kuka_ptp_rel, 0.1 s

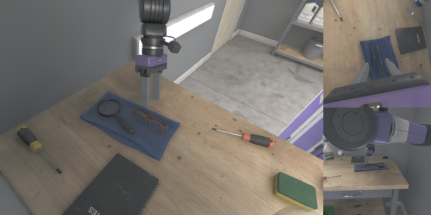R joints -28 83 -94 111 -102 66 -48, 335 538 98, -24 30 -92, -9 94 33, 55. Torso joints 485. Camera 81 865 499, 37 -58 -72, -79 -60 8

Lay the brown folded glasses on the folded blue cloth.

PTP_REL {A1 0.60, A2 1.50, A3 1.72, A4 0.84, A5 2.02, A6 1.06, A7 0.09}
GRIP(85.4)
